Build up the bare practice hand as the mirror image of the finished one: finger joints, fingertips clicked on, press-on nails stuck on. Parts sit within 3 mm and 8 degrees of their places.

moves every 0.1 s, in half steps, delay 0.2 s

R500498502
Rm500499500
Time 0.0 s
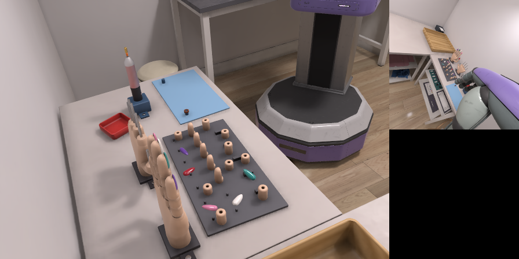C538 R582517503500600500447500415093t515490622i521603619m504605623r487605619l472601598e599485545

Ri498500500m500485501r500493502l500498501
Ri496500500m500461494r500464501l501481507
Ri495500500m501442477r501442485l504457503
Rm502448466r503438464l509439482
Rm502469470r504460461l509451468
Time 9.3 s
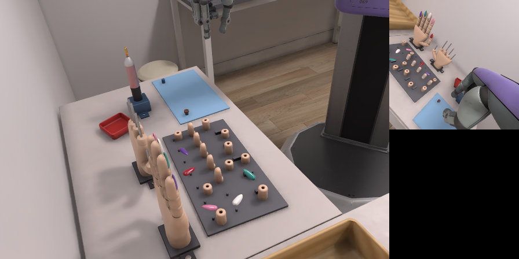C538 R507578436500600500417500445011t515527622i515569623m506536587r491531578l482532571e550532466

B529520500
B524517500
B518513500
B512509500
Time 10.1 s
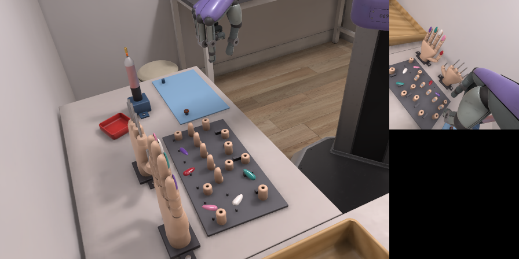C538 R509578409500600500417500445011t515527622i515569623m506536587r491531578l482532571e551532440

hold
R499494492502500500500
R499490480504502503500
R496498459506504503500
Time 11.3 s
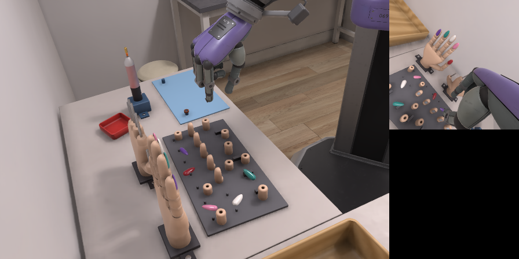C538 R506587384494599512413501451011t515527622i515569623m506536587r491531578l482532571e550539411

R492558408513508508500
R493562412513506508500
R493564414511506508500
R493560426509506505500
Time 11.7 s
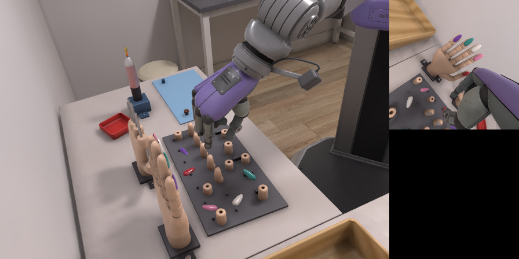C538 R504599365491597522410501456011t515527622i515569623m506536587r491531578l482532571e549549388

R495554441507506505500
R498544461505504505500
R499532480504502503500
R499518494
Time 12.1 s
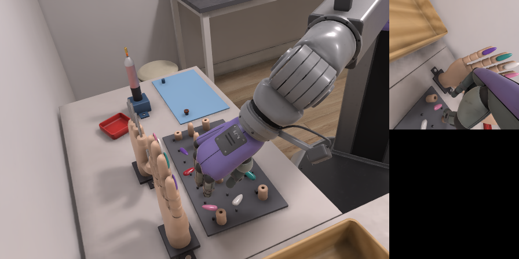C538 R502612349488595530408501460011t515527622i515569623m506536587r491531578l482532571e548561369

hold
R500496502500500500500
hold
hold
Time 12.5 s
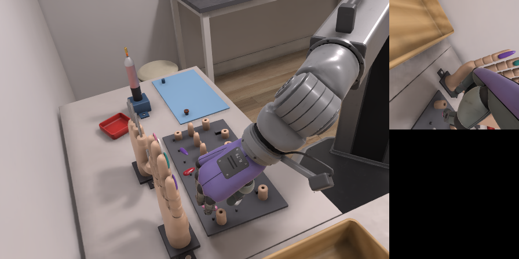C538 R502617346487594531408500461011t515527622i515569623m506536587r491531578l482532571e548566365

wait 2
R501496504
hold
R499496504
hold
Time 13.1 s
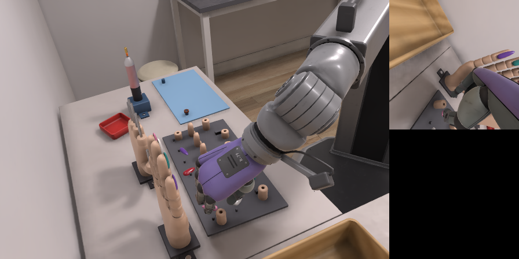C538 R502617346487594532408500461011t515527622i515569623m506536587r491531578l482532571e548565365

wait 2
R502504502
R504512503500500502500t500502500i500497500
R501520504t500503499i500495499r500500499
R501524504t500508498i501490498m500499497r500499497l501500498
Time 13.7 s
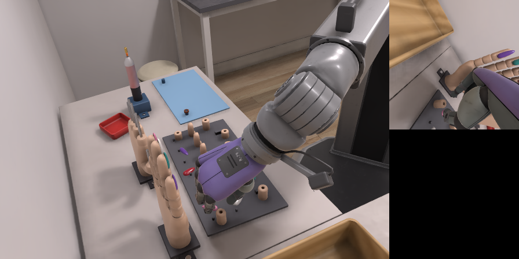C538 R502617346487594532408500461011t515527622i515569623m506536587r491531578l482532571e548565365

R500522502t499502501i500497500m500501500r500500499l501500500
R500516500t500502501i500501500m500501500
R500508502t500498501i499506501
Rt501508498i501495499m500499499r500500498l501500499
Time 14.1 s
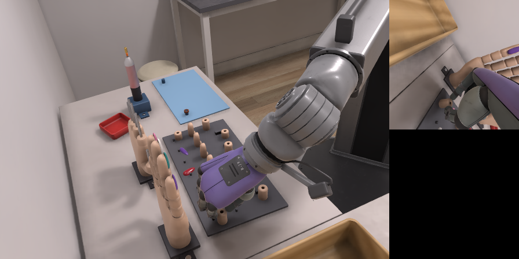C538 R502622347486594532408500461003t515531622i516562622m506536586r492531577l482532570e548570365

R502500502t501515495i502487497m500498496r500499496l501499496
Rt500502500i500498499m500500501r500500501l500501501
Rt500501500m500500501r500500501l500501502
R500498502t501506498i501494499m500500499r500500499l501500500
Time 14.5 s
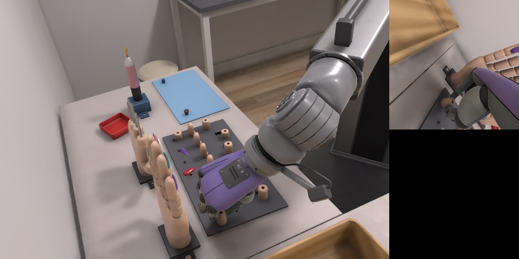C538 R502623347486594532408500461000t515535621i516562622m506535584r492531576l482531568e548571365

Rt502512495i502487497m500498496r500499496l502499496
R500488502t502512495m500498496
R499474504m500498496r500499496l502499496
R501452508m500499496r500499496l501499496
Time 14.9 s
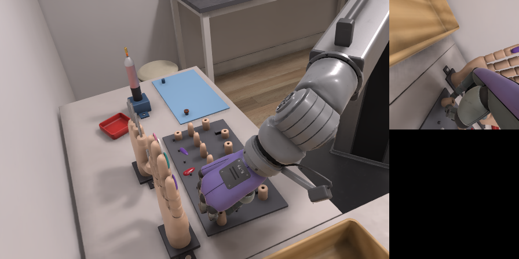C538 R502623347486594532408500461000t515535621i516562622m506535583r492530575l483531567e548571365

R500432514m500499496r500499496
R496414528m500499496r500499496l501500496
R488404543t501511496m500499496r500499496l501500497
R471408556500502500500m500499496r500499496l501500497
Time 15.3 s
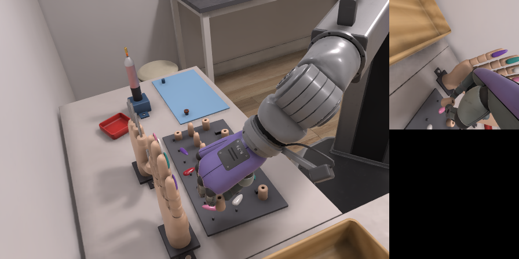C538 R502612348486594531408500461000t516535621i516562622m506533579r492529571l483530562e548564366

R452420564m500499496r500499496l500500498
R430436564m501499496r500500496
R414454558
R408470547500500500500m500500497r500500497l500501499
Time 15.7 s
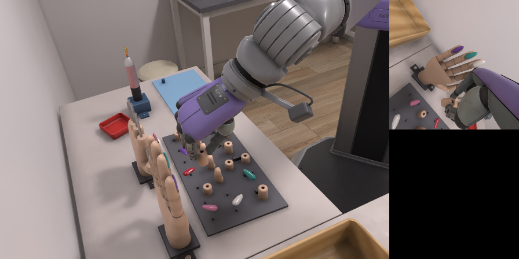C538 R495595359487594531408500462000t516535621i516562622m507532574r492528567l483530559e544548375

R410486535
R426498523
R450508513
R473508508r499501498l501500500
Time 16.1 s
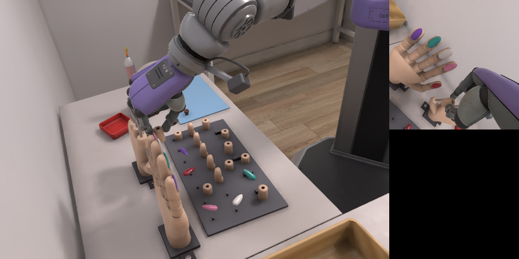C538 R477590368487594531408500462000t516535621i516562622m507532571r492528565l483531557e528543383

R489504504
hold
hold
hold
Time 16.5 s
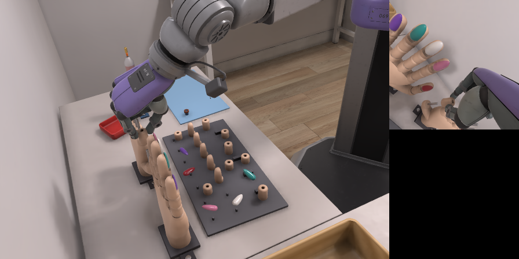C538 R471592369487594532408500462000t516535621i516562622m507532571r492529564l483531556e521544384

hold
hold
R502498500
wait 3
R502510502
R499520504
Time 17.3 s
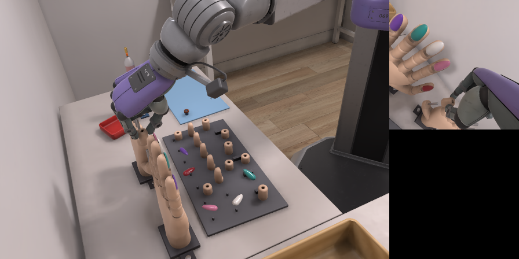C538 R471592369487594532408500462000t516535621i516562622m507532571r492529564l483531556e521544384

R499526504
R500524502
R502534500
R502542500
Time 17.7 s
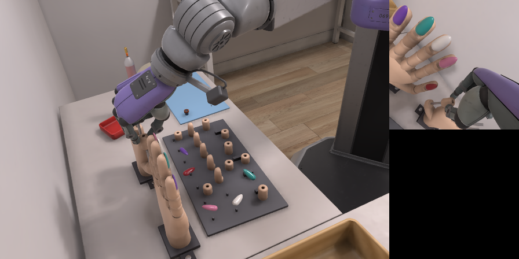C538 R471596369487594532408500462000t516535621i516562622m507532571r492529564l483531556e521547384

R502538502
R500526502t501508497i501491498r500500499
R500514502t500503499i500497499l500500501
Rt500499500i500501500r499500500l499500500
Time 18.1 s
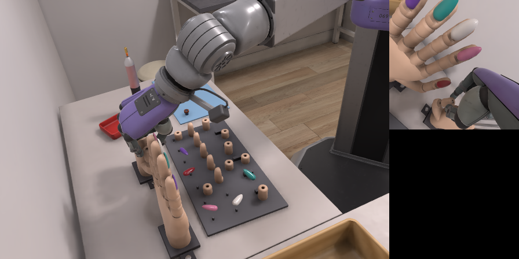C538 R471603369487594532408500462000t516535621i516562622m507532571r492529564l483531556e521554384

Rr499500500l501500500
Rt500499500i500501500r500501500l501500500
Ri500501500r501500500l501500500
hold
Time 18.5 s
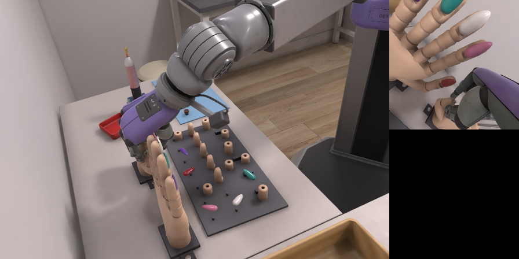C538 R471605369487594532408500462000t515533621i516564622m507532571r492529564l482531556e521556384

hold
R502482502
R504464503502500500500r499500500
R513442506506500503500
R525430512510500503500
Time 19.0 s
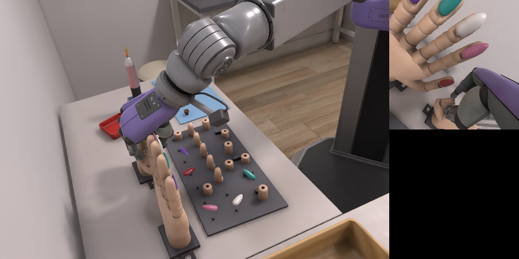C538 R471603369487594532408500462000t515533621i516564622m507532571r493529564l483531556e521555384

R543434521512500504500
R560450529513500506500t500496500i500501500m500502505r500500503l500501504
R577474540513500506500t500495501i500503501m500501507r500501507l500500508
R590500548515500506500m500503512r500501505l500501510
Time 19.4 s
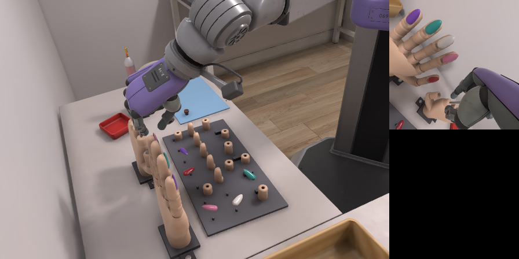C538 R477591372484591538408500462001t515533621i516565622m507532571r492529564l483531556e526545384

R596526551518500505500t500497501r500500503l500500505
R592548550518500505500i499500500r499502505l500500505
R580568546515500506500m499502505r499502505l500501506
R568582543515500506500
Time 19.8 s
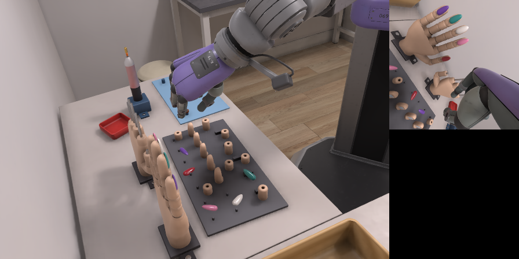C538 R495592382480586547408500461008t515528622i516568623m507535582r492529571l482531564e545546389

R552586534516500504500r500501503l500501502
R537582524514500504500l501501502
R520564513510500501500
R509546507506500501500
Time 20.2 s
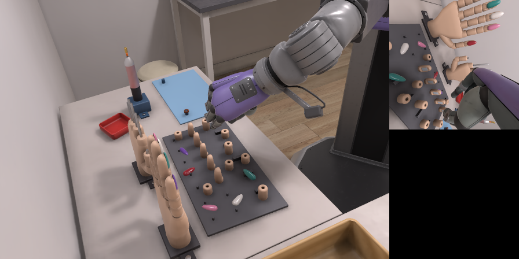C538 R508609390476579556408500461010t515527622i515568623m506536586r491532577l481532569e559561394

R501524504l500500501
hold
hold
hold
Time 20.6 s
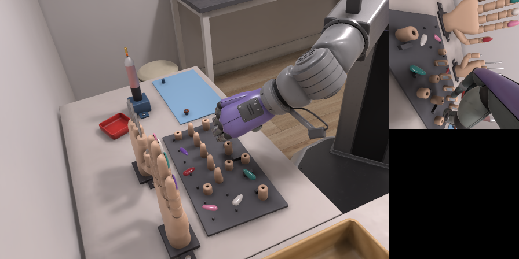C538 R509617391475577559408500461010t515527622i515568623m506536586r491532578l482532570e562571394

hold
R500506502502502500500
R500514500t500502500i500499500
R500520500
R500524500i500497500
R500522502t500504500i501495499
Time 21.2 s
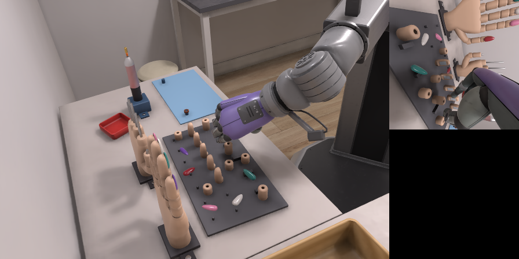C538 R509618391476576560408500462009t515528622i515567623m506536586r491532578l482532571e562572394

R500516502t500505500i501495499
R502510502
Rt500500499i499505501
Rt501505498i500500501m500499499r500499499l501500499
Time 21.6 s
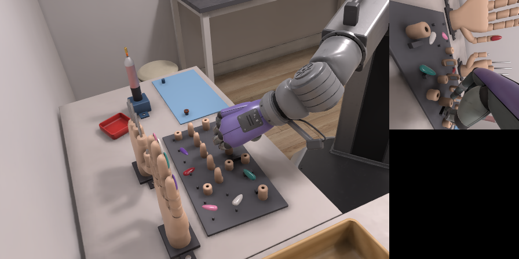C538 R509623391476576560408500462003t515531622i516563622m506536586r491532578l482532571e562576394

Rt501511496i501493499m501498496r500499496l501499497
Rt502515495i502486497l502499496
Rm500498496r500499496l502499496
Rt501514496i502486497m500498496r500499496l502500496
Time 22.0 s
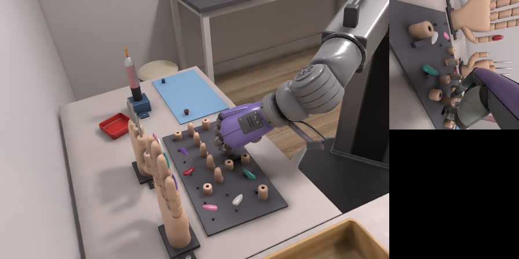C538 R509623391476576560408500462000t515535621i516564623m506536585r491531577l482532569e562577394

Rt501513496m500498496r500499496l502500496
R500496500m500499496r500499496l501499496
R498486500t501514495m500499496r500499496l501499496
R492470499m500499496r500499496l500500497
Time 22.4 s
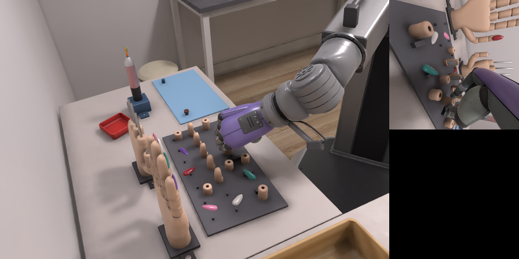C538 R509623391476576560408500462000t516536621i516563622m506533580r492530573l483531564e562577394

R479452495t501515494m500499496r500499496
R463436488m500499496r500499496l500501498
R450424484
R440416479500500502500m500500497r500500496l500501498
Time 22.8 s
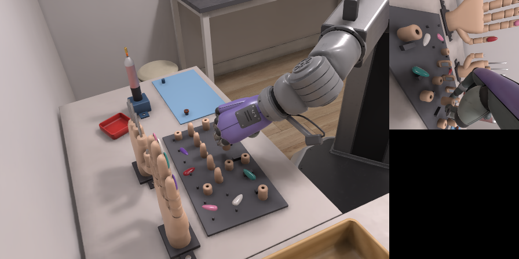C538 R508618390476577560408500462000t515535622i516562622m507532575r492529569l483530559e560572393

R435416476
R431416475
R429418477t502515494m500501498r500500497
R429420475
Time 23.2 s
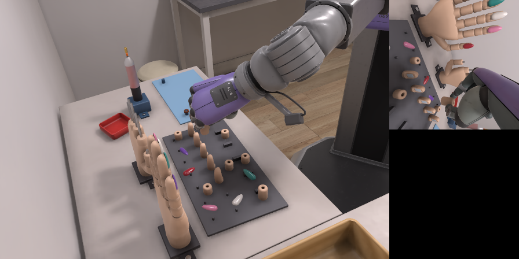C538 R496602386476577560408500462000t515536621i516562622m507532572r492529565l483531557e550559388

R429422475
R429426475500498502500
R437440478
R446454482
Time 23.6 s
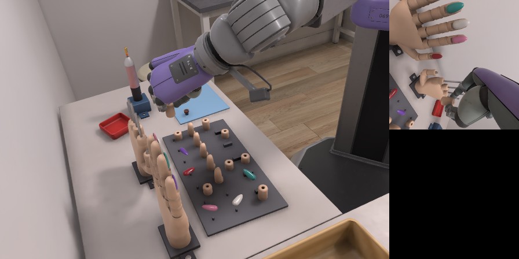C538 R481586380476576560408500462000t515536621i516562622m507533570r492528564l483531556e536545382

R461476488
R475492492
hold
R498498500
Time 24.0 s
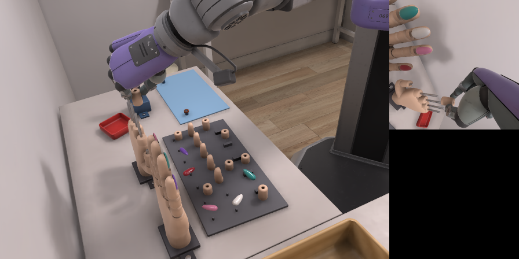C538 R470576376475576559408500461000t515536621i516562622m507533570r492528564l483531556e525537377

hold
hold
R502510502
R501520504
R499526504
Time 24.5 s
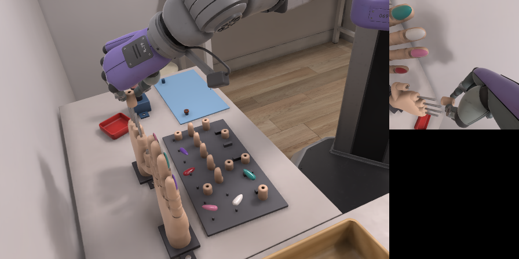C538 R469576375475576559408500461000t515536621i516562622m507533570r492528564l483531556e524538377

R500526502
R502534502
R502542502
R500550502
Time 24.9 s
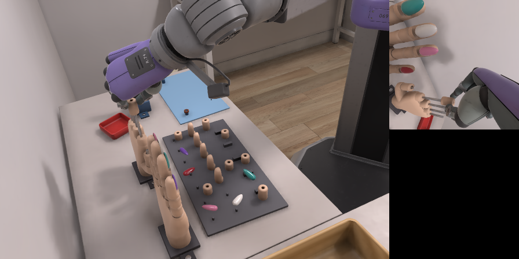C538 R468581376475576559408500461000t515536621i516562622m507533570r492528564l483531556e524542377

R500548502
R500538502
R502524502t502512496i501491498r500500499
R502510502t500504499i500497500r500500499
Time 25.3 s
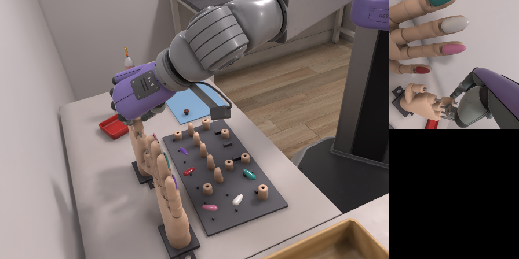C538 R469591376474576559408500461000t515535621i516562622m507533570r492528564l483531556e524550377

Rt500499500i500501500r499500500
R500500502r499500500
Rt500499500r500500499
Rt500499500i500501500r500500499
